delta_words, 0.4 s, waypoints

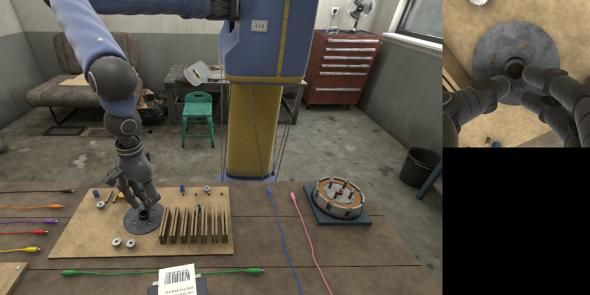R -220 511 457, 0 100 -1, -84 0 54, 11, tips 0 -18 177, 15 16 178, -15 16 178. Base. Camera 579, 1 57 82, 100 -1 0

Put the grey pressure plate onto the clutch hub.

R right 1 down 31 near 1 open 28t500486500i500514500m500514500 B500500500
